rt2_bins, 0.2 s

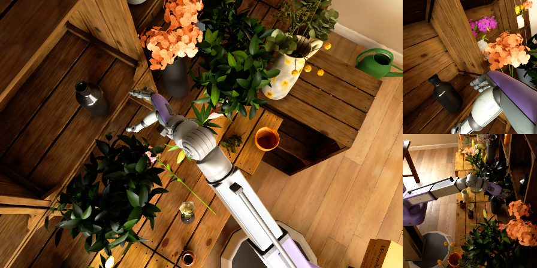R 839 -207 527, 78 45 -43, 50 -87 -2, 93, tips 15 -6 122, 21 101 120, 4 102 123, -12 102 119, -28 98 100. Camera 531 -53 1344, 13 -23 -97, -86 -51 1

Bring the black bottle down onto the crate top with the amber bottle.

0 157 130 136 126 126 109 1 128 128 128 128 128 128 128 128 128 128 128 128 128 128 128
